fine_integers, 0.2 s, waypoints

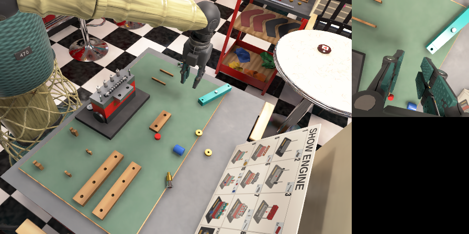R 720 284 144, -1 0 -100, 99 14 -1, 34. Base. Camera 970 -283 724, -27 54 -80, 82 56 10
71983,28440,14441,-20531,-23730,144,3364,0,0,0

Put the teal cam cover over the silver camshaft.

75835,32771,12715,-20209,-23986,-45,3365,-3,5,1
